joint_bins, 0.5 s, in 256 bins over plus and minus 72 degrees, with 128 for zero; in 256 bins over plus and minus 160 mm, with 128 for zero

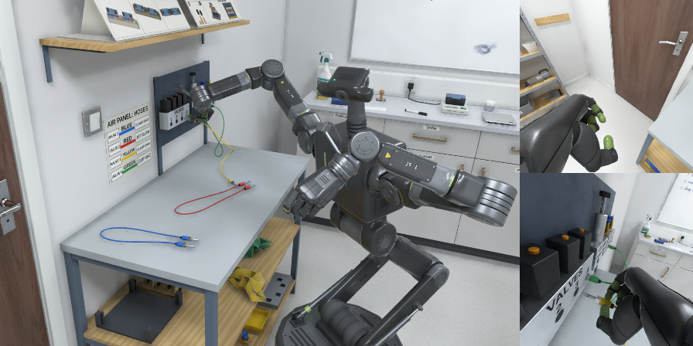R joints 3 126 -8 95 78 -97 148, 359 -673 221, 17 -43 -89, -73 -66 18, 2, tips 18 34 107, 18 57 108, 7 45 62, -11 43 56, -22 42 51. L joints -12 107 53 120 95 -68 77, 462 278 283, 18 -45 -88, -93 -36 0, 13, tips 17 -27 106, 17 -67 107, 6 -44 74, -10 -40 66, -22 -39 59. Torso joints 181. Base. Camera 1010 1086 792, -45 -80 -39, -88 47 4

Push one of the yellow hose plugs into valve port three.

122 128 132 120 128 130 122 0 128 128 128 128 128 128 128 128 128 128 128 128 128 128 128 128 128 128 128 128 128 128 35 128 128 128 128 128 128 128 128 128 128 128 128 128 128 128 128 128 128 128
